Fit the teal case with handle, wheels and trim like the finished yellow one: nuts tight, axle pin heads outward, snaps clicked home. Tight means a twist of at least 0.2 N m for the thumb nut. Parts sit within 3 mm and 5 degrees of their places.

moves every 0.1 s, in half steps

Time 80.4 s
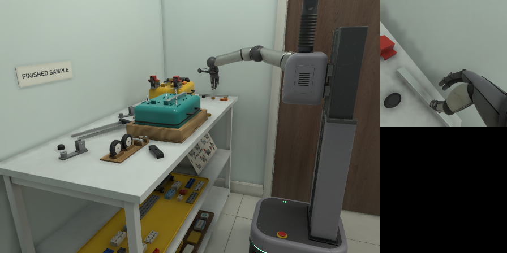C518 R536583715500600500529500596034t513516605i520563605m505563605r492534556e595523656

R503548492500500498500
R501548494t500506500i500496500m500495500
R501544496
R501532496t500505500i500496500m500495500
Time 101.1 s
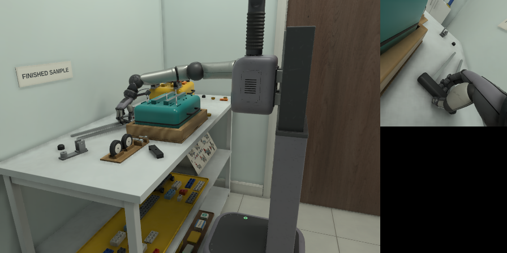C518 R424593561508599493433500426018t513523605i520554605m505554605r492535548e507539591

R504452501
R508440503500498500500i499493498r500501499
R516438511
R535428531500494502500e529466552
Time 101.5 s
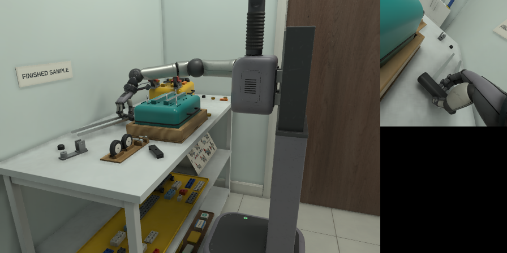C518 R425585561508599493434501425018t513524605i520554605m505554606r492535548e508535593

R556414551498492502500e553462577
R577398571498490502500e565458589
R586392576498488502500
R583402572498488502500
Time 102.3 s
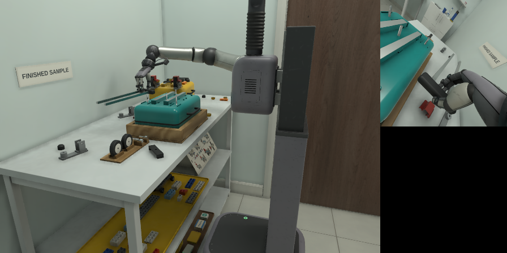C518 R445560580507599493441498419018t513524605i520555605m505554606r492536547e527523615

R589450581498488502500
R608444597498486502500e590500553
R617440605498484502500
R621440607498482502500
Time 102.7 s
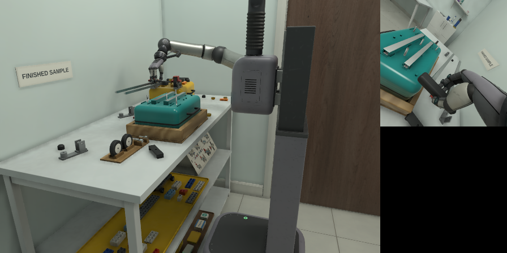C518 R460552594507599492447497415018t513524605i520555605m505554606r492536547e541522623

R620440609496482499500
R622450610496482499500
R624462612496482499500
R620478609496484501500
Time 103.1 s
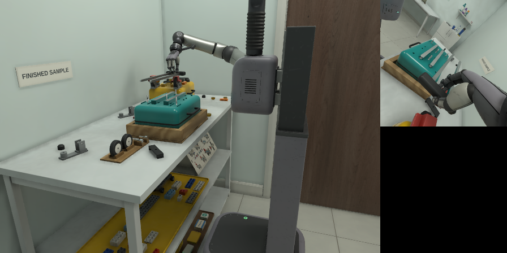C518 R482542615508599491457495410018t513524605i520555605m505554606r492536547e555522628

R612490601498484502500
R589502581498488500500t501516495m500489495r500501499
R566512561498490500500
R556534549498492498500
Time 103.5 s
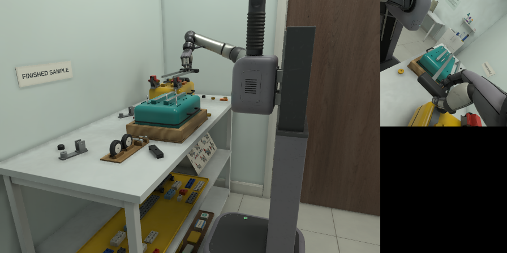C518 R498542630507599490463493407018t513524605i520555605m506554606r492536547e564524630

R553554546498492500500
R549566543498494500500
R540568538500494500500
R528562525
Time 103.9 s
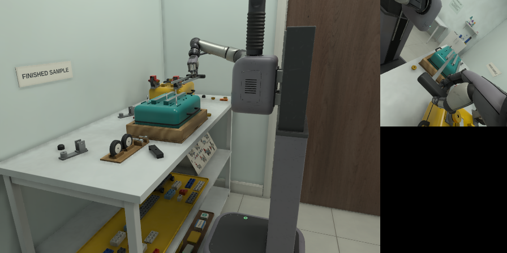C518 R506552637508599489467493406018t513524605i520555605m506554606r492537546e570528630

R516552513
R508534503
hold
hold
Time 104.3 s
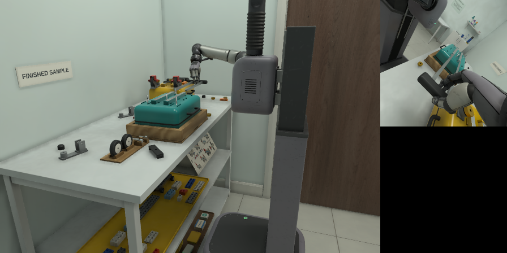C518 R508559639508599490468493405018t513524605i520555605m506554606r492537546e572529630

hold
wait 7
Rm499488494
hold
hold
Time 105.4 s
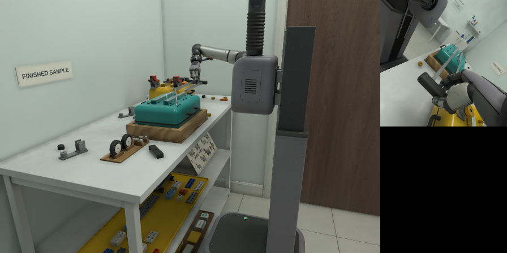C518 R508559639508599490468493405018t513524605i520554605m506554605r492537546e572530630

hold
R497506485
R494514475
R496514475
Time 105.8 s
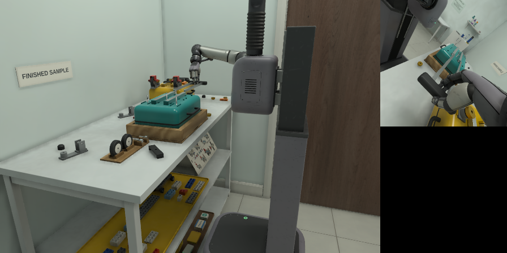C518 R508560638508599490468493405018t513523605i520554605m506553605r492537546e572530630

hold
hold
hold
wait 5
R503498496
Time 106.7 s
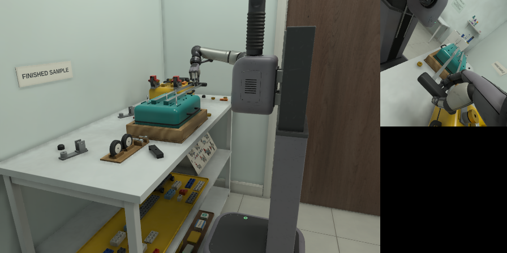C518 R508562636508599490468493405018t513523605i520554605m506553605r492537546e573530630

R505500497
R505500497
hold
hold
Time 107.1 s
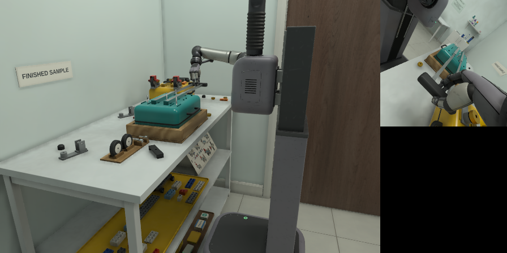C518 R508562636508599490468493405018t513523605i520554605m506553605r492537546e574530630

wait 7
R503498496
R503498494
R501498492
R498498489
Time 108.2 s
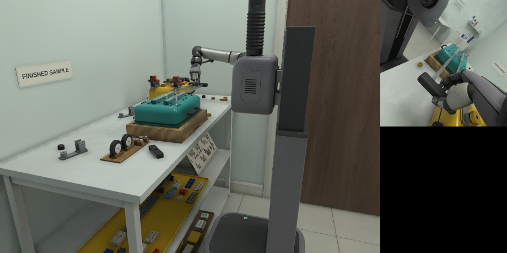C518 R508562635508599490468493405018t513523605i520554605m506553605r492537546e574531630

R496498487
R497498485
R497498485
R497496485
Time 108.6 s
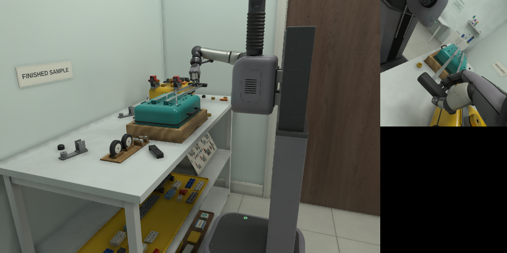C518 R508562634508599490468493405018t513523605i520554605m506553605r492537546e575531630

R495496485
R495498483
R495498483
hold
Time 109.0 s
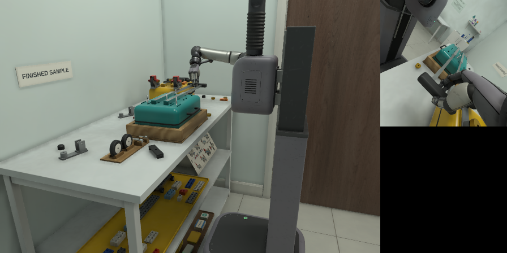C518 R507562631508599490468493405018t513523605i520554605m506553605r492537546e575531630

hold
R499498496498500500500
hold
R500498498
